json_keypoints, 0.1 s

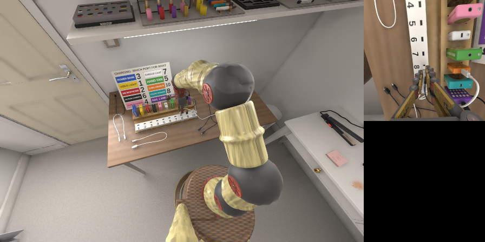R 565 198 94, 0 -5 -100, 97 26 -1, 7. Base. Camera 45 195 826, 51 0 -86, 1 -100 0
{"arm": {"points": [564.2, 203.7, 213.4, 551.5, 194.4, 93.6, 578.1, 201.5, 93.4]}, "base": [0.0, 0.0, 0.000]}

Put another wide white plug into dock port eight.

{"arm": {"points": [563.9, 203.3, 205.6, 555.1, 195.3, 85.8, 574.4, 200.5, 85.7]}}
